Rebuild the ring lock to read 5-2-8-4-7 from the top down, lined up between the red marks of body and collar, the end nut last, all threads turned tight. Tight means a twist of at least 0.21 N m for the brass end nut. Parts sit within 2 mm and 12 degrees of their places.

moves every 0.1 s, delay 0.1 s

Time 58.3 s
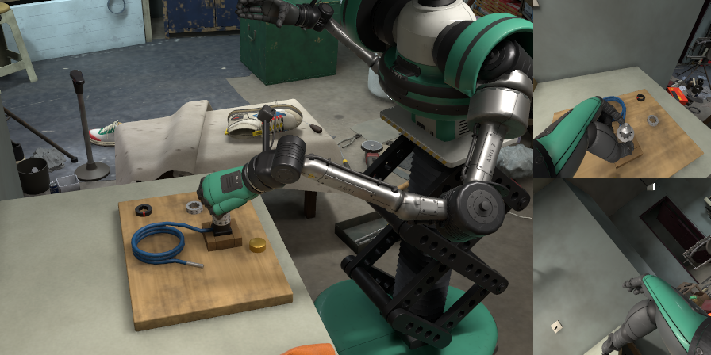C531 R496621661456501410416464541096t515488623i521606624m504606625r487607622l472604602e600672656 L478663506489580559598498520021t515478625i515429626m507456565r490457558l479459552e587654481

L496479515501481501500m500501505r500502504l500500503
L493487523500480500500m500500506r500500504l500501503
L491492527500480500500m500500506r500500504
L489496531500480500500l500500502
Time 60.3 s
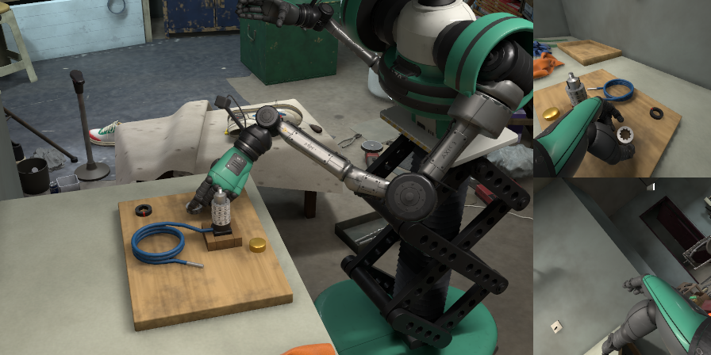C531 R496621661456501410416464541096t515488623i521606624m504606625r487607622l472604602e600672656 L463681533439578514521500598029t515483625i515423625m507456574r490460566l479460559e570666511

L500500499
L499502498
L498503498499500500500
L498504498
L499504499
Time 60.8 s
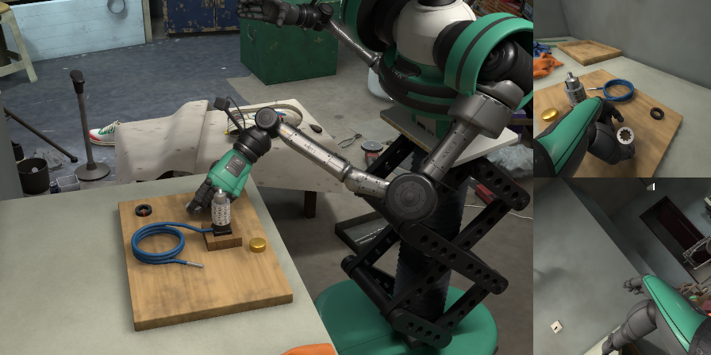C531 R496621661456501410416464541096t515488623i521606624m504606625r487607622l472604602e600672656 L463682533439578513521500598029t515483625i515423625m507456574r490460566l479460559e570666511

L500505499
L501505500
L500505500
L500504500
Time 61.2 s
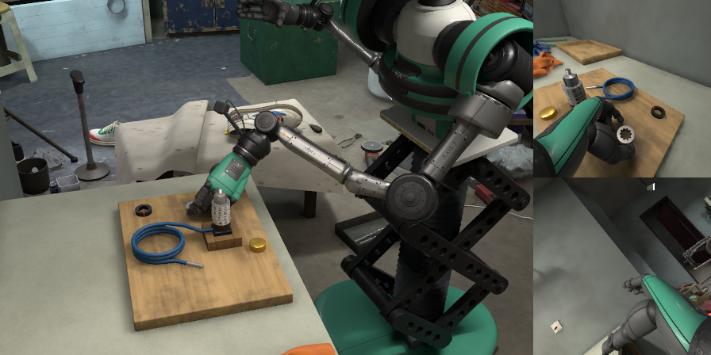C531 R496621661456501410416464541096t515488623i521606624m504606625r487607622l472604602e600672656 L463684532439578513521500598029t515483625i515423625m507456574r490460566l479460559e571667511

L500502500
L500502500
L500502500
L500500500
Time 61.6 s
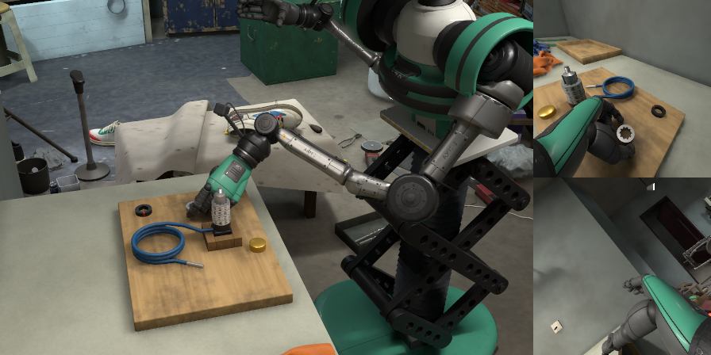C531 R496621661456501410416464541096t515488623i521606624m504606625r487607622l472604602e600672656 L463685532439578513521500598029t515483625i515423625m507456574r490460566l479460559e571667511

Lt500500499
Lt499500499
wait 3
Lt500499500i500501500
Lt500496500i500504500
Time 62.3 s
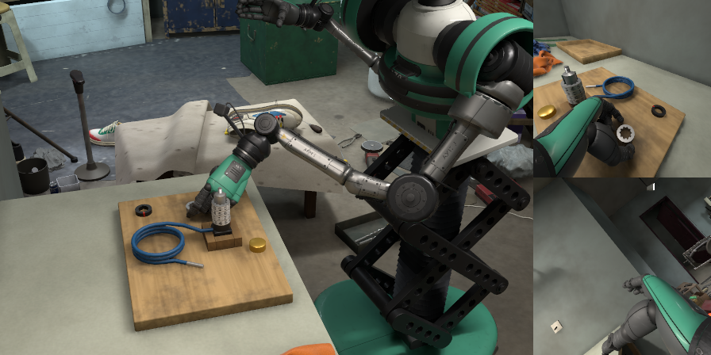C531 R496621661456501410416464541096t515488623i521606624m504606625r487607622l472604602e600672656 L462685532439578513521500598029t515483624i515423625m507456574r490460566l479460559e571667512

hold
L501500500501499501500t500496500i500504500
Lt500497500i500504500
Lt500497500i500504500
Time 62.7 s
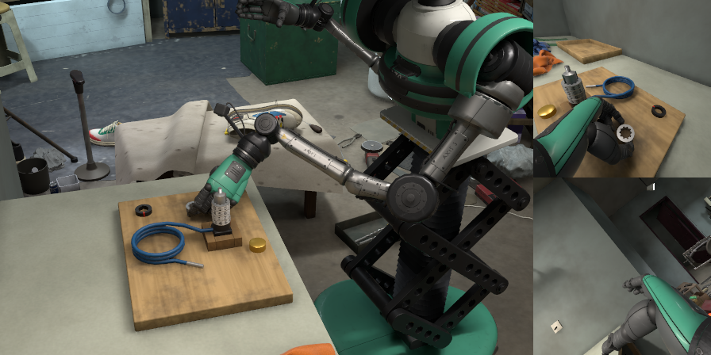C531 R496621661456501410416464541096t515488623i521606624m504606625r487607622l472604602e600672656 L463685532438577513521500598022t515479624i515428625m507456574r490460566l479460559e571667512

Lt500497500i500504500
Lt500501500i500504500
Lt500498500i500503500
L500497500500501500500t500492499i501507499m500500498r500500498l500500498
L500484500500504500500t501485497i502512497m500500497r500500497
L499469499500508500500m500500497r500500497l501500497
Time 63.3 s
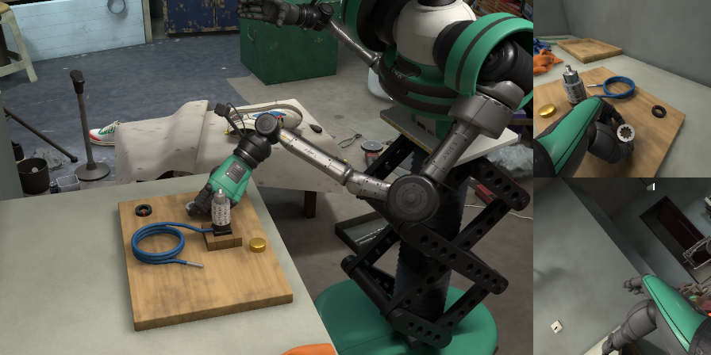C531 R496621661456501410416464541096t515488623i521606624m504606625r487607622l472604602e600672656 L463684532438577513521500598019t515478624i515431625m507456573r490460565l479460559e571667511

L500459497500513499500t502485497i502514496m500500497r500500497
L500456496500517499500m500500497r500500497l501499498e498487478
L502458492500519500500m500500497r500500497l500500498e501487474
L505462487500519500500m500500497r500500497l500500498e505487473
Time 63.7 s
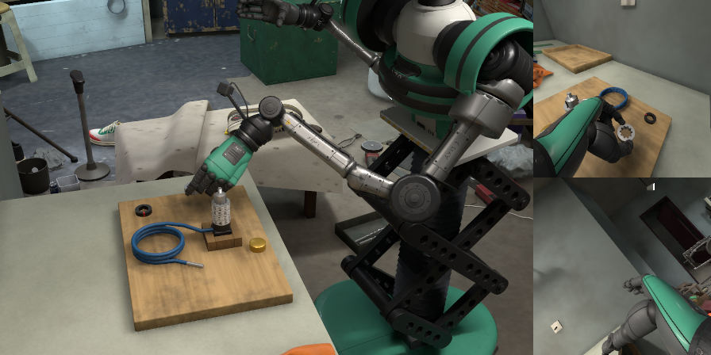C531 R496621661456501410416464541096t515488623i521606624m504606625r487607622l472604602e600672656 L463670532442578523536500593017t515476624i516432625m507456569r490460561l479460556e571664506

L508469480500519499500e511489471
L511473473500519500500m500500497r500499497l500499498e516488469
L514480466501519500500
L517483462501519500500
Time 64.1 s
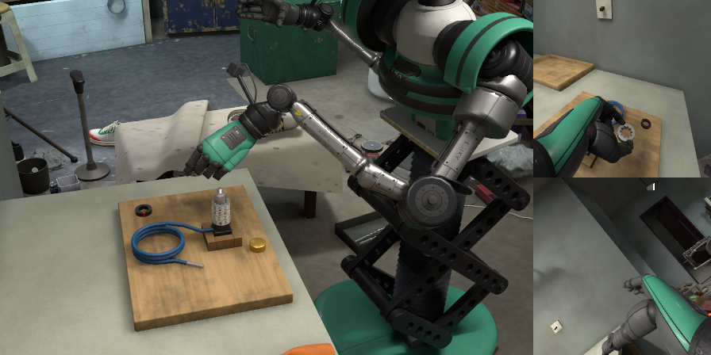C531 R496621661456501410416464541096t515488623i521606624m504606625r487607622l472604602e600672656 L466657525450578537559500580017t515476624i516432625m507456566r490460558l479460553e574659494

L518487459500519500500m500499498r499499499l500499499
L519488458500519500500
L518490459500519499500
L517491461500519499500r500498499l500500499
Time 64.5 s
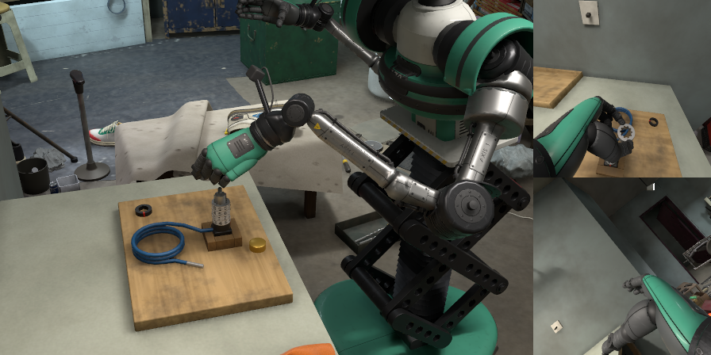C531 R496621661456501410416464541096t515488623i521606624m504606625r487607622l472604602e600672656 L474651510462578549579500562018t515476624i516432625m507455563r490458557l478458552e585654482

L514494467500518499500
L511499475500518500500
L506507488500517500500
L502512499500514500500
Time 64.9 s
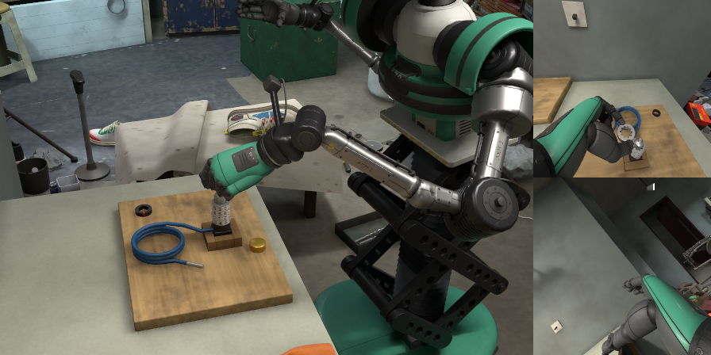C531 R496621661456501410416464541096t515488623i521606624m504606625r487607622l472604602e600672656 L480649497476579557592499540018t515476624i516432625m507455563r490457556l478458551e591649476

L500510503500509500500
hold
hold
hold
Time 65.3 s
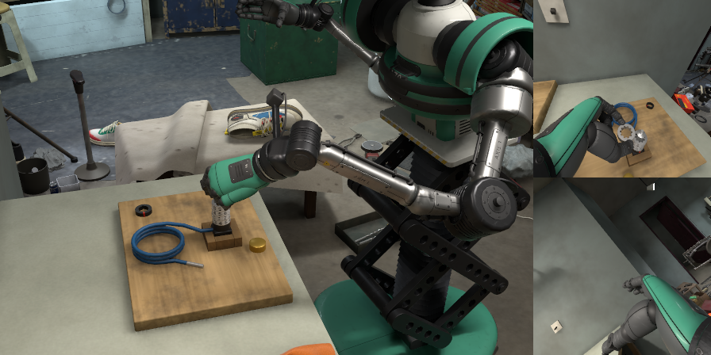C531 R496621661456501410416464541096t515488623i521606624m504606625r487607622l472604602e600672656 L481653496484579559596499527018t515476624i516432625m507455563r490457556l478458551e590650477

hold
L498500506500499500500
L497500512
L495500517500499500500
L495500518
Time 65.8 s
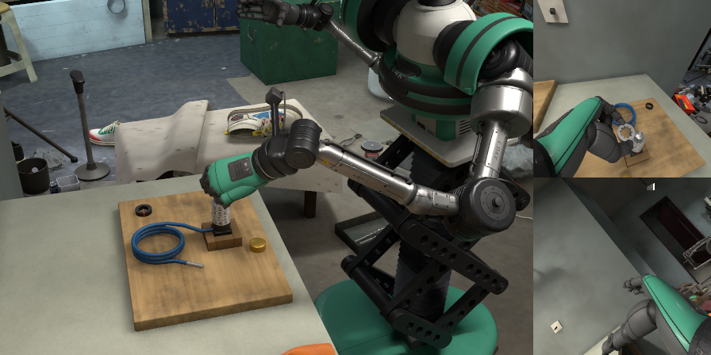C531 R496621661456501410416464541096t515488623i521606624m504606625r487607622l472604602e600672656 L480653498484579559596499527018t515476624i516432625m507455563r490457556l478458551e589650477

L495501517
L496502514500499500500
L498505509
L499508504
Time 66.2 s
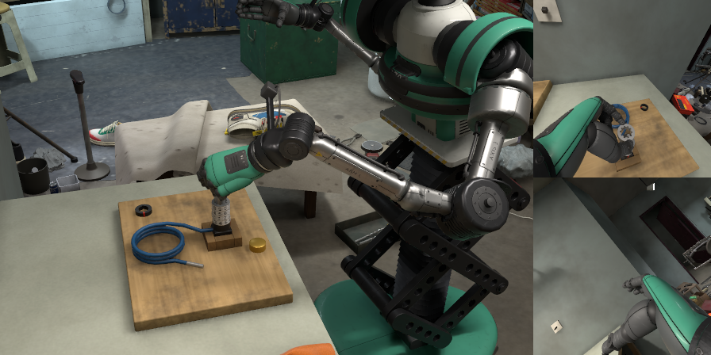C531 R496621661456501410416464541096t515488623i521606624m504606625r487607622l472604602e600672656 L478653505483579559596499529018t515476624i516432625m507455563r490457556l478458551e587651479

L500509501
L500509500
L500506500
hold
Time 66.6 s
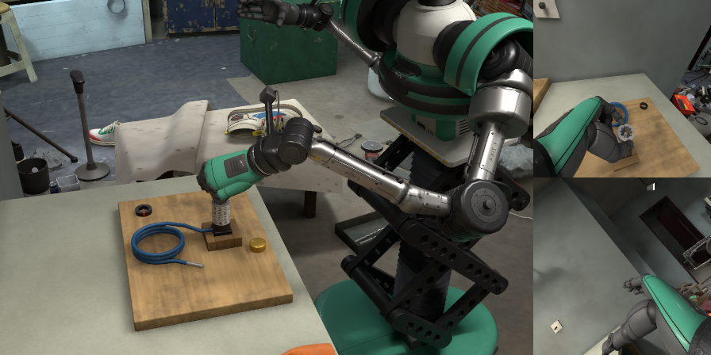C531 R496621661456501410416464541096t515488623i521606624m504606625r487607622l472604602e600672656 L478657506483579559596499529018t515476624i516432625m507455563r490457556l478458551e588653480

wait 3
L501500500
L501501500
L501502500
L501502499
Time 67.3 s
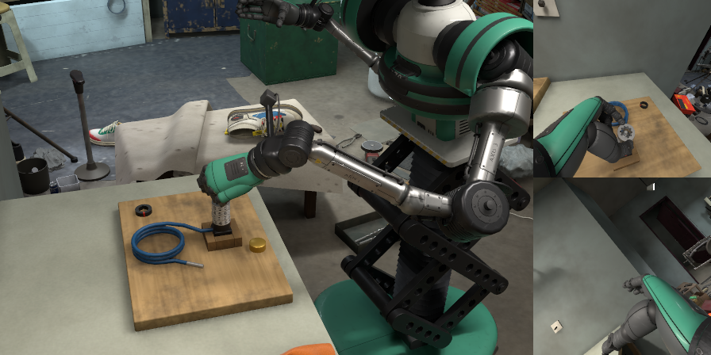C531 R496621661456501410416464541096t515488623i521606624m504606625r487607622l472604602e600672656 L478657506483579559596499529018t515476624i516432625m507455563r490457556l478458551e588653480

L501502499
L500502500
L500503500500500499500
L500503500
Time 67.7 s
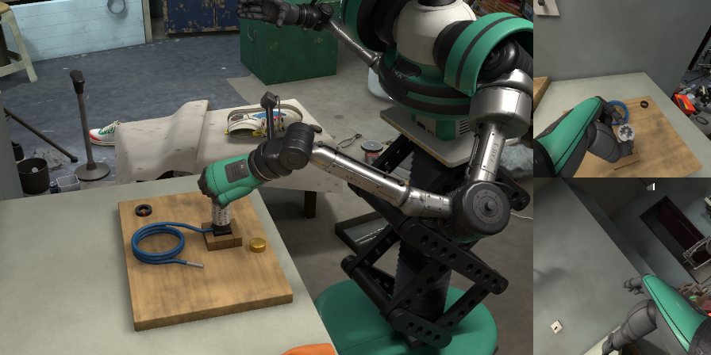C531 R496621661456501410416464541096t515488623i521606624m504606625r487607622l472604602e600672656 L478658506483579559596499529018t515476624i516432625m507455563r490457556l478458551e589653480

L500502500
L500503501
L500504500
L500504500
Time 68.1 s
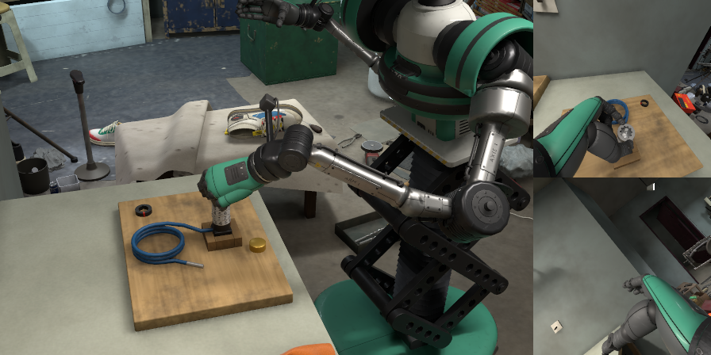C531 R496621661456501410416464541096t515488623i521606624m504606625r487607622l472604602e600672656 L478660506484579559596498529018t515476624i516432625m507455563r490457556l478458551e589653480

L501504500
L501504500
L500504500
L500504500
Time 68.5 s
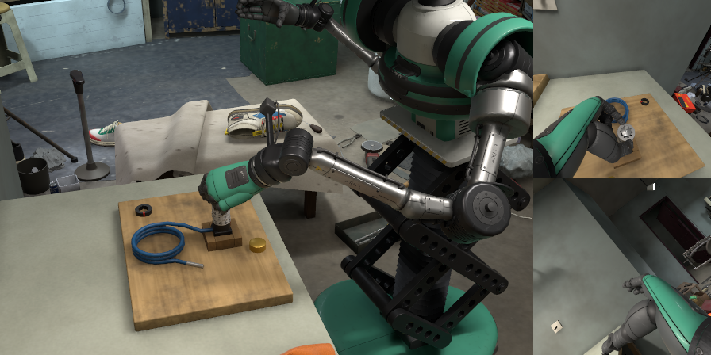C531 R496621661456501410416464541096t515488623i521606624m504606625r487607622l472604602e600672656 L478662506483579559596498529018t515476624i516432625m507455563r490457556l478458551e589654480

L500503500
hold
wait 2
Lt502487497i500511498
Lt501497500i499499501m500500502r500500501
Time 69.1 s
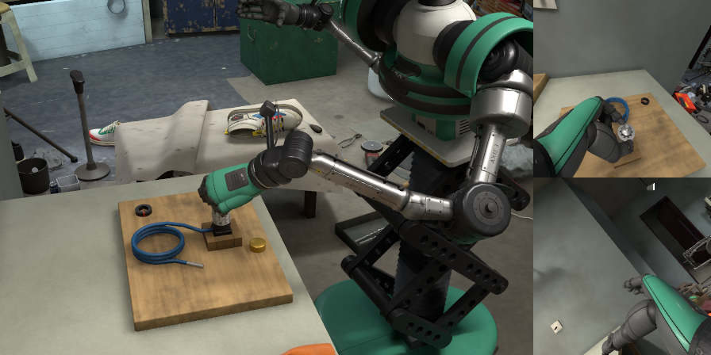C531 R496621661456501410416464541096t515488623i521606624m504606625r487607622l472604602e600672656 L478663506483579559596499529018t516476624i516432625m507455563r490457556l478458551e590654480

Lt500510502i499485502m500501505r500501502l500501501
Lt499525501i499469499m500501509r500502506l501502503
Lt499533498i501468497m499501509r500502508l501503505
Lt499525497r500501504l501501504
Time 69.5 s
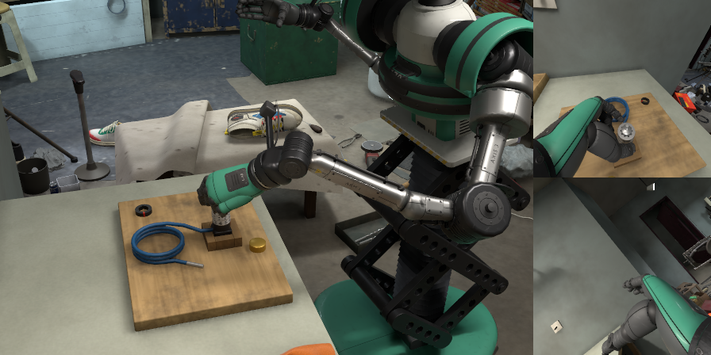C531 R496621661456501410416464541096t515488623i521606624m504606625r487607622l472604602e600672656 L478663506483579559596498529036t516487626i514415627m507456568r490458558l478460552e590655480

Li501492498m500500503r500500502l500500506
Lr500500502l500499504
Ll500500502
Ll501500501
